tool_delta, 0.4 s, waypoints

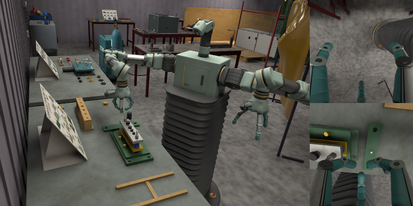R -142 622 1244, 3 100 -2, 0 2 100, 27, tips 0 -21 132, 19 11 133, -18 11 132. L 477 525 960, 0 100 0, -82 0 58, 142, tips 0 82 147, 71 -41 147, -71 -41 147. Base. Camera 753, 3 41 91, 100 -7 0

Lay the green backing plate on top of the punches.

R529570563497504450499t500501500i500500500m501500500 L500501500500500500500 B500500500
